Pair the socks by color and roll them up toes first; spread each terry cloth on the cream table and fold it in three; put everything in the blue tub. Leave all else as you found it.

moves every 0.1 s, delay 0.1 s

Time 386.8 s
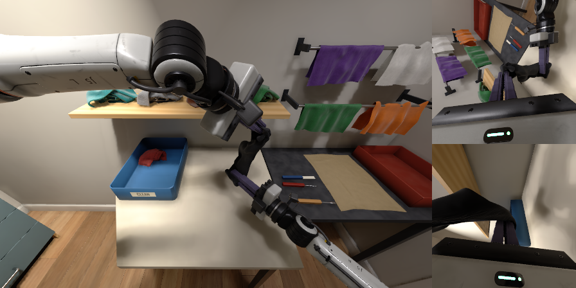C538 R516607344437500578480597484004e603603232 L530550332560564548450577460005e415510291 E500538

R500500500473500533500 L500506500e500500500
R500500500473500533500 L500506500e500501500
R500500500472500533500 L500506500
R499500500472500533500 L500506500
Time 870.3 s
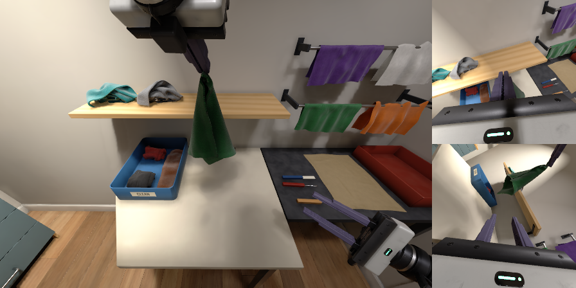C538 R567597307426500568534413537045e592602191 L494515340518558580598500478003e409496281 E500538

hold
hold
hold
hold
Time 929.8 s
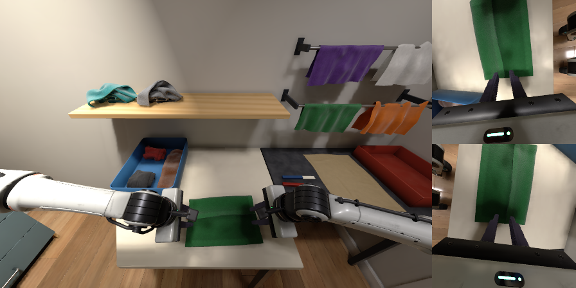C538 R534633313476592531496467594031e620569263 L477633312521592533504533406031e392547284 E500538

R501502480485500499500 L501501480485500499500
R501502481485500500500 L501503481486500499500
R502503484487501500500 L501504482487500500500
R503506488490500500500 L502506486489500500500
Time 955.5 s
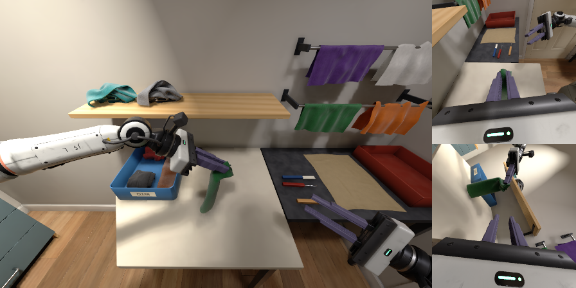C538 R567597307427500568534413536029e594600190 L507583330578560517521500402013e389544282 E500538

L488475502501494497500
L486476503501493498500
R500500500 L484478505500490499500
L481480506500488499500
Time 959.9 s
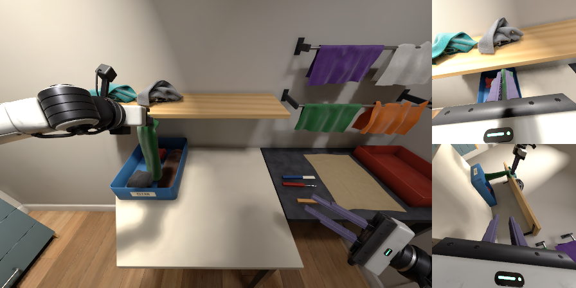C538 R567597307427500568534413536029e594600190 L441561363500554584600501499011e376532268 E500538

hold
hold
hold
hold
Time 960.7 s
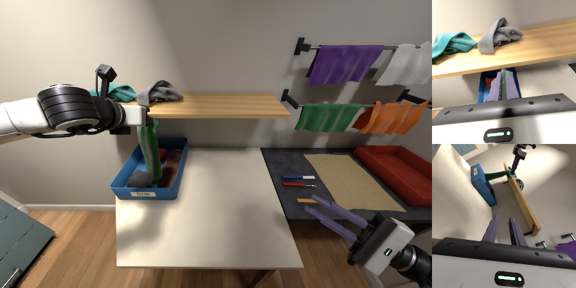C538 R567597307427500568534413536029e594600190 L441561363500554584600501499011e376532268 E500538

hold
hold
hold
hold
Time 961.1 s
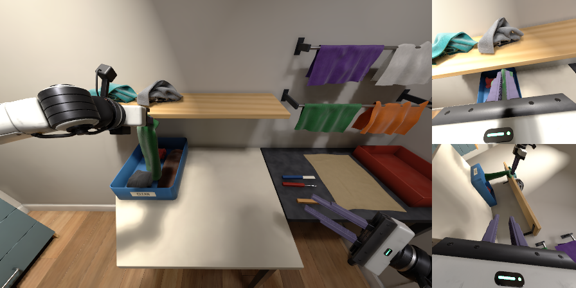C538 R567597307427500568534413536029e594600190 L441561363500554584600501499011e376532268 E500538

hold
L502505501
L504510502500499499500
L506516503
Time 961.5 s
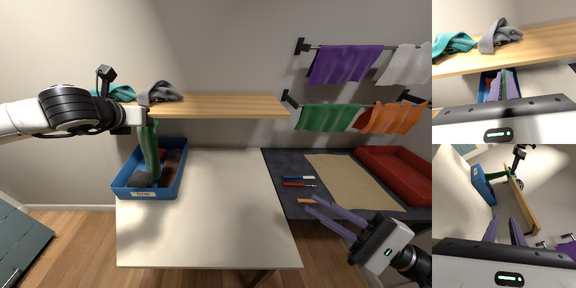C538 R567597307427500568534413536029e594600190 L441561363500554584600501499011e376532269 E500538

L507520502
L506523499501500499500
L505523496e499507500
L503522493
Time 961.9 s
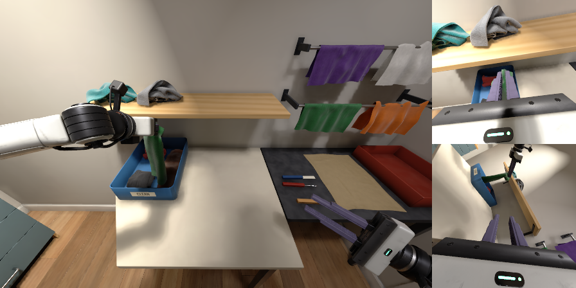C538 R567597307427500568534413536029e594600190 L444570364501553585600500499011e378536270 E500538

L502522491
L501522493
L500521498499499500500
L500521505
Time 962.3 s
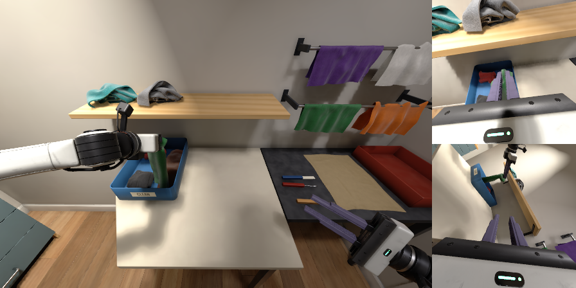C538 R567598307427500568534413536029e594600190 L445580361501553585600500499011e377540270 E500538

L499521512499499500500
L499520515499500500500
L499519515499500500500
L499518514499500500500e506504507
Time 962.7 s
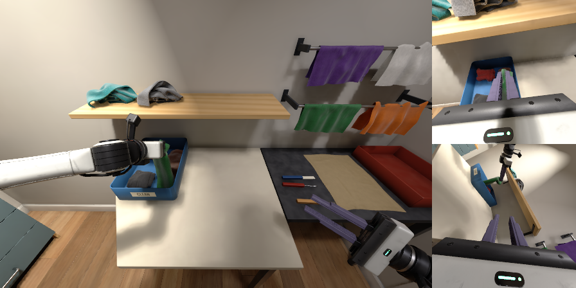C538 R567598307427500568534413536029e594600190 L445589365501554584600500499011e379544272 E500538

L499518515e506503507
L498517516
L498518515499499500500
L499518515
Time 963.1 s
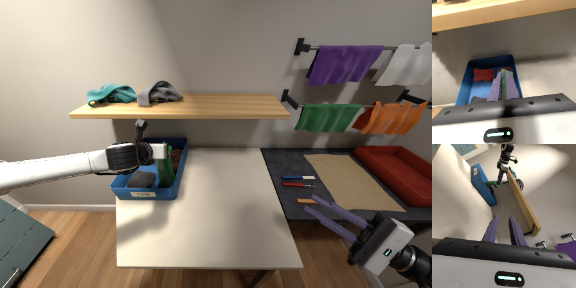C538 R567597307427500568534413536029e594600190 L445597372501555583600500499011e382546275 E500538

L499518515499500500500
L498519514
L499519514499500500500
L499519514
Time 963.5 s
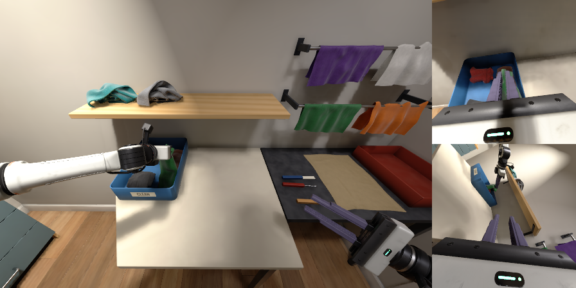C538 R567597307427500568534413536029e594600190 L444606379501557582600500499011e385550278 E500538

L499519514499500500500
L499518514499499500500e510504508
L499518514498499500500
L499517515498500500500
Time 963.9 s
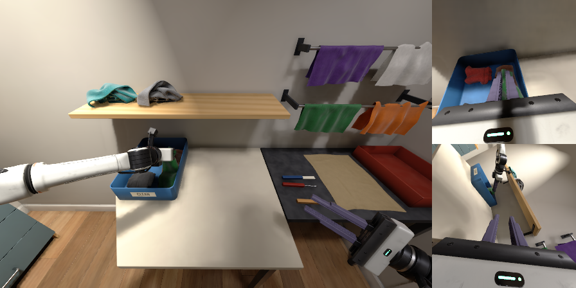C538 R567597307427500568534413536029e594600190 L444614385501558582600500499011e390553282 E500538

L498518515498500500500
L498517516497499500500
L498517516497499500500
L499516517496500500500
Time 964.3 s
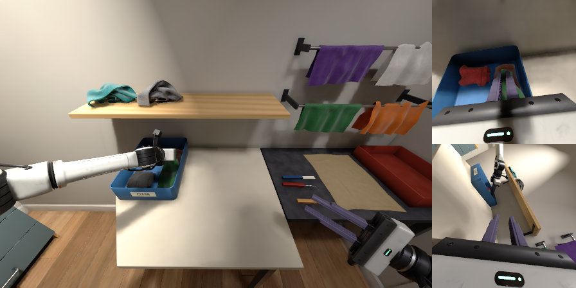C538 R567597307427500568534413536029e594600190 L443622392501561579600500499011e396555286 E500538

L499515518495500500500
L498512519494500500500
L498512520494500500500
L499510521494500500500
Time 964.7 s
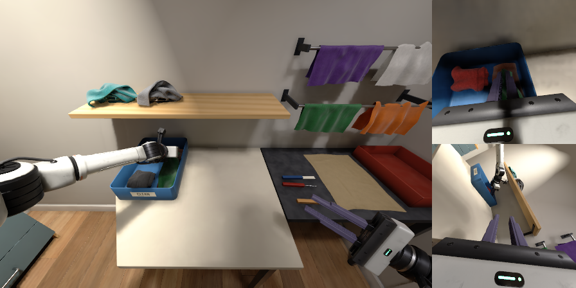C538 R567597307427500568534413536029e594600190 L442629400501567574600500499011e404556291 E500538

L500507521494500500500
L500505517495499500500
L500504512496499500500
hold
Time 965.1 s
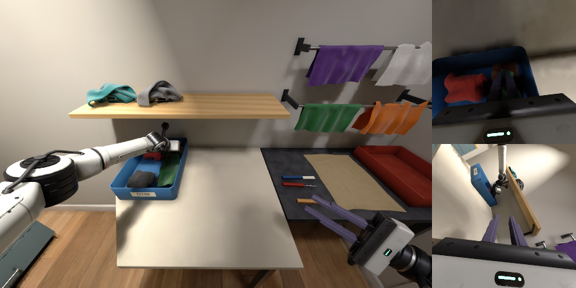C538 R567597307427500568534413536029e594600190 L442632409501573568600500499011e418557296 E500538

hold
hold
L500501501
hold
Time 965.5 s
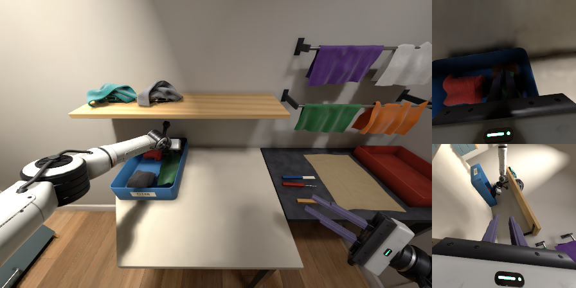C538 R567597307427500568534413536029e594600190 L442632410501574567600500499011e421558297 E500538

L500501500
hold
hold
hold
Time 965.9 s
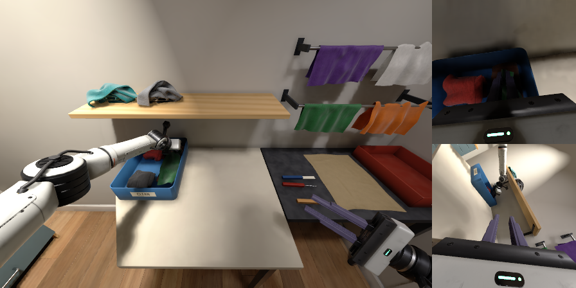C538 R567597307427500568534413536029e594600190 L442633410501574567600500499011e421558297 E500538

hold
L500502500
L500503500
L500504500
L500504500
hold
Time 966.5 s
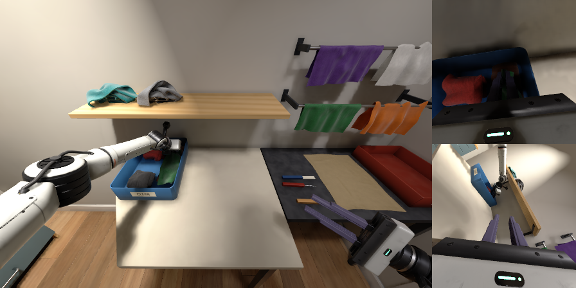C538 R567597307427499568534413536029e594600190 L442633410501574567600500499011e422559297 E500538

L500503500
hold
L500503500
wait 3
L500503500499500500540
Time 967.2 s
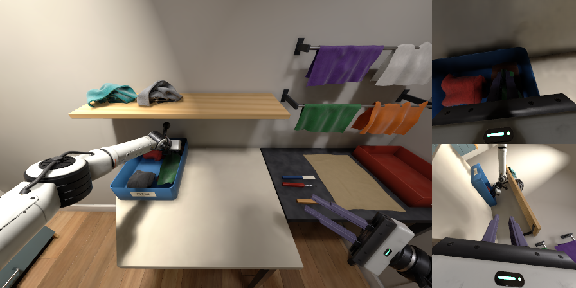C538 R567597307427499568534413536029e594600190 L442633410501574567600500499011e422559297 E500538

L500503500499500500540
L500503499500500500540
L500502499500500500536
hold
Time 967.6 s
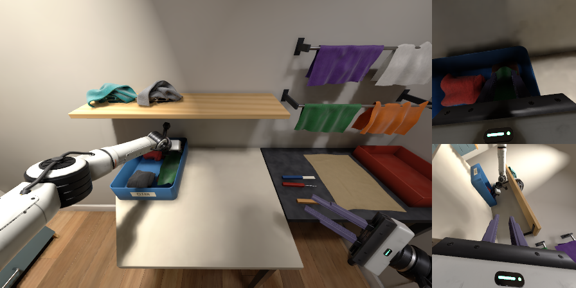C538 R567597307427500568534413536029e594600190 L442634410501574567600500499052e422559297 E500538

hold
hold
L500501501
L500502501
L500504500
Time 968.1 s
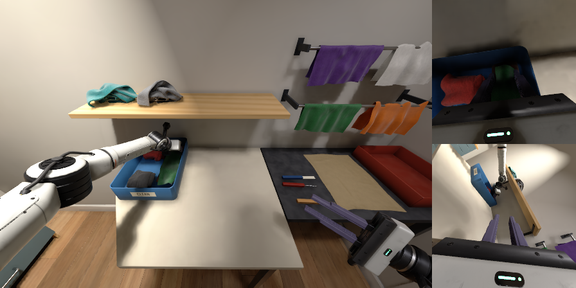C538 R567597307427500568534413536029e594600190 L442634410501574567600500499056e422559297 E500538

L500504500
L500504500
L500504500
hold
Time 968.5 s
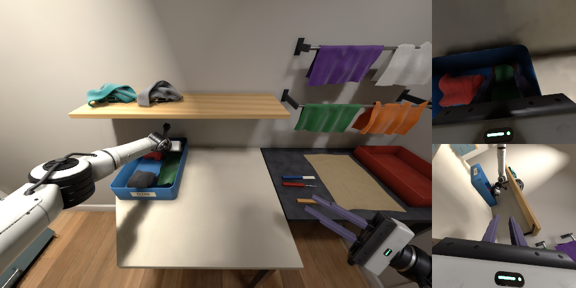C538 R567597307427500568534413536029e594600190 L442636410501574567600499499056e423560297 E500538

hold
L499494498503500501500
L498487494507500501500
L498483487509500500500
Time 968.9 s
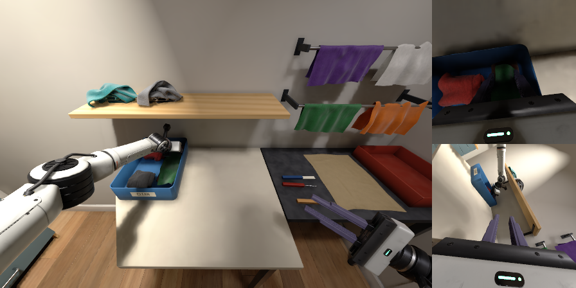C538 R567597307427500568534413536029e594600190 L442635410501573568600500499056e421560296 E500538

L499482480510500500500
L500482474510500500500
L501483471509500499500
L502483472507500499500
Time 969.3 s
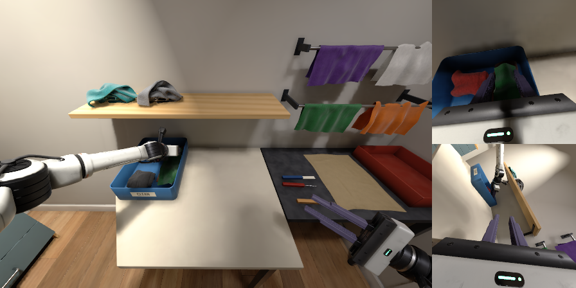C538 R567597307427499568534413536029e594600190 L441627401500562578600501499056e404556290 E500538

L501482473505500500500
L500480474503500500500
L500480474
L500479475e482486488
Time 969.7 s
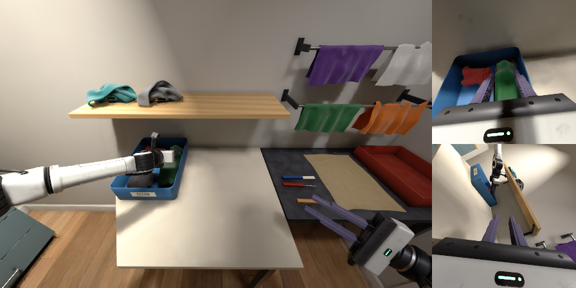C538 R567597307427499568534413536029e594600190 L442619389500555583600500500056e392556283 E500538

L499477477500501500500
L499478476499501500500
L499479476497500500500
L499479476496500500500
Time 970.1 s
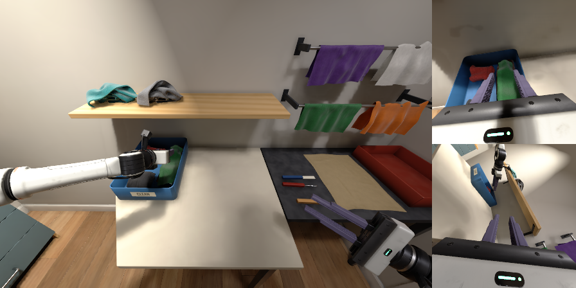C538 R567597307427499568534413536029e594600190 L441609378501555583600500499056e384550277 E500538

L499479476496500500500
L498478476496500500500
L498477476495500500500e491483490
L498477477495500501500e491484490
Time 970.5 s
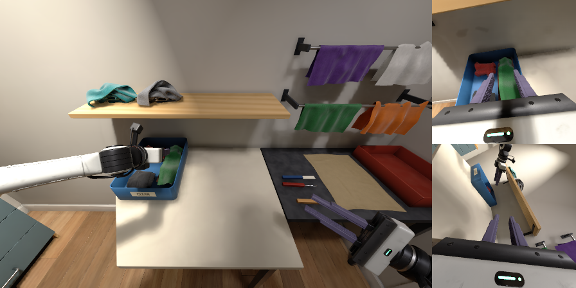C538 R567597307427500568534413536029e594600190 L440600367501560580600500499056e379545271 E500538

L498478477495500501500e492485491
L498477478495500500500
L497476479495500500500
L498476479495500500500
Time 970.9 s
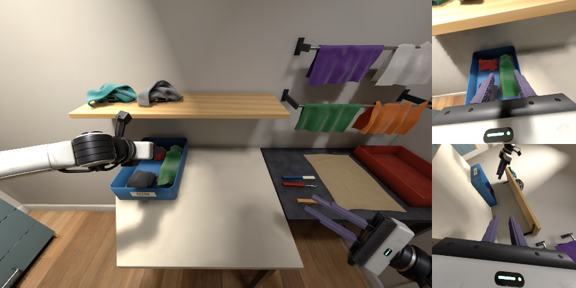C538 R567597307427499568534413536029e594600190 L439589357501566575600500499056e375538267 E500538

L498475480495499500500
L498474481495500500500
L498475482495500500500
L498479485495500500500
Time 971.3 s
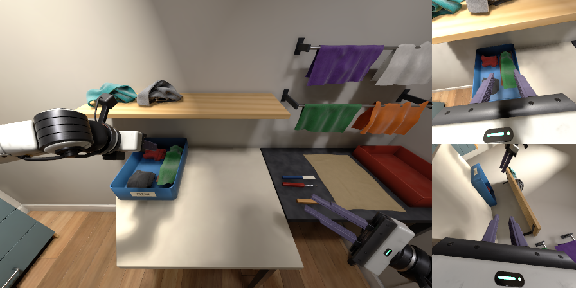C538 R567597307427499568534413536029e594600190 L438578347501571570600500499056e373533263 E500538

L499485490496500500500
L499493495
hold
L500500500
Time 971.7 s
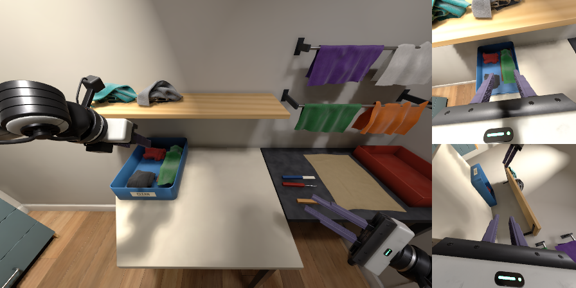C538 R567597307427500568534413536029e594600190 L438571342501575567600500499056e372530261 E500538

hold
L500501502500500500488
L501506506502500500500
L502513511503500500500
L503521518504500500500e502506506
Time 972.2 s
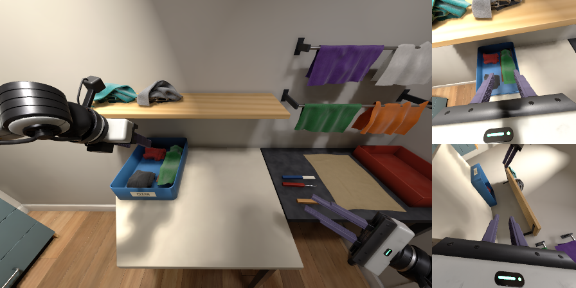C538 R567597307427500568534413536029e594600190 L438572344501574567600500499048e372531262 E500538

L503526524506500500500
L504528526507500500500
L503528527507500500500
L503527527507500500500
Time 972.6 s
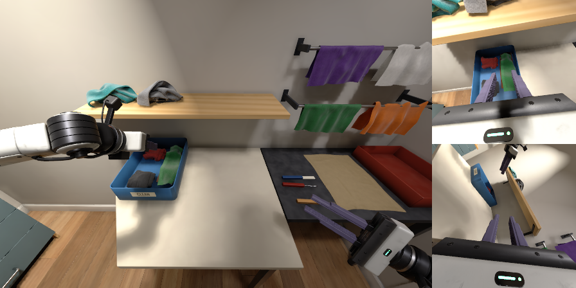C538 R567598307427500568534413536029e594600190 L439583353500568573600500499044e374535266 E500538

L502527527506500500500
L502527527505500499500
L502527527504500499500e512512514
L502527527503500500500
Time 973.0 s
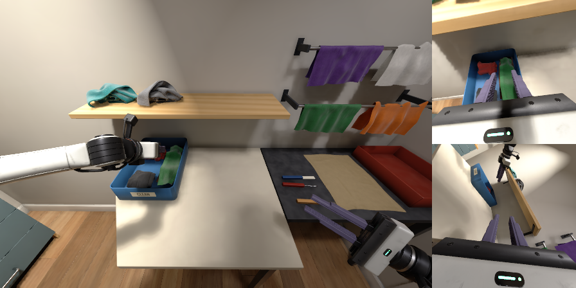C538 R567597307427500568534413536029e594600190 L440595365501562579600500499044e378543271 E500538

L501526528503500500500
L501527528503500500500
L501526528503500500500
L501525528
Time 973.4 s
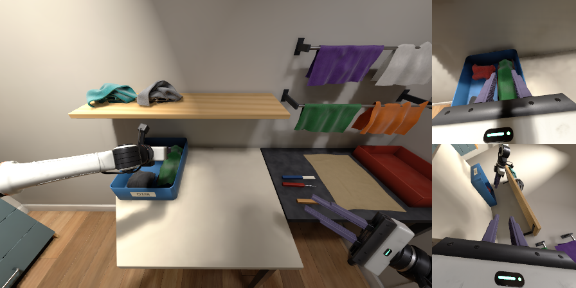C538 R567597307427500568534413536029e594600190 L441607378501558581600500499044e384549277 E500538

L501525529e519510515
L501525530499500500500
L500524531498500500500
L500522532496500500500
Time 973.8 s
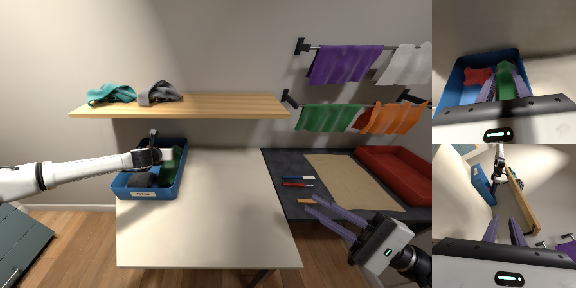C538 R567597307427500568534413536029e594600190 L442618391501558582600500499044e393554284 E500538

L500518533494500500500
L500514534492500500500
L500513532491500500500
L501513524492500500500
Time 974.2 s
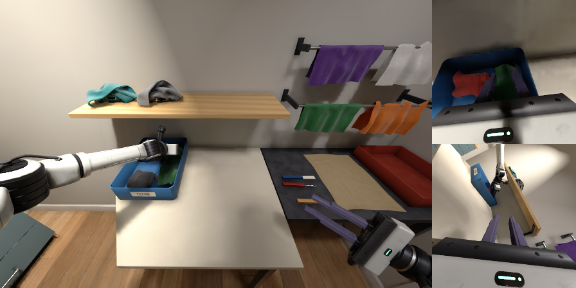C538 R567597307427500568534413536029e594600190 L442627405501565576600500499044e408556293 E500538

L501514514494499500500
L500509506496499500500
hold
hold
